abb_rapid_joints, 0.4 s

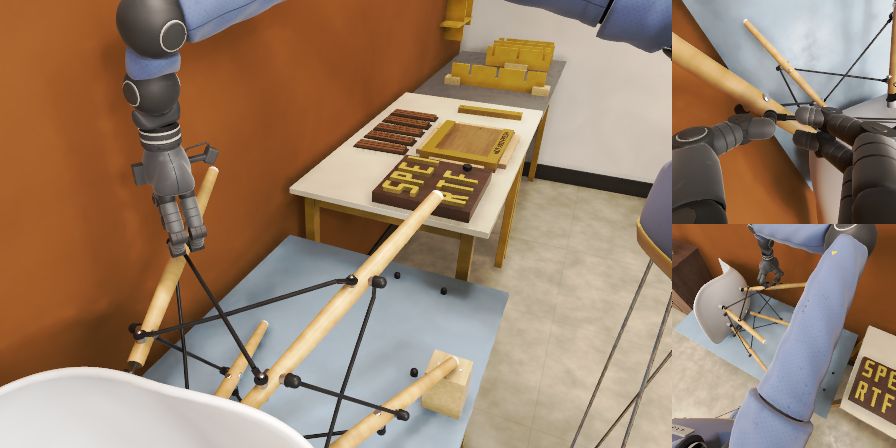R joints 106 29 -117 80 -74 16 22, 905 -235 404, 1 -1 -100, -47 88 -1, 20, tips 0 -21 154, 15 21 160, -15 22 160. Torso joints 756. Base. Camera 686 528 889, -5 -86 -51, -100 6 0
MoveAbsJ [106.2,29.1,-117.2,80.1,-73.6,16.3,21.9], vmax, fine, tool0;
g_MoveTo 19.6;
Set_thumb [0.0,-20.7,154.3];
Set_index [15.2,21.4,160.4];
Set_middle [-15.2,21.5,160.2];
Set_torso [755.9];
Set_base [0.0,0.0,0.0];

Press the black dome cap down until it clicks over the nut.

MoveAbsJ [105.0,28.9,-117.3,79.5,-72.9,16.4,21.6], vmax, fine, tool0;
g_MoveTo 24.0;
Set_thumb [0.0,-25.5,164.0];
Set_index [15.2,21.3,160.5];
Set_middle [-15.2,21.4,160.3];
Set_torso [754.4];
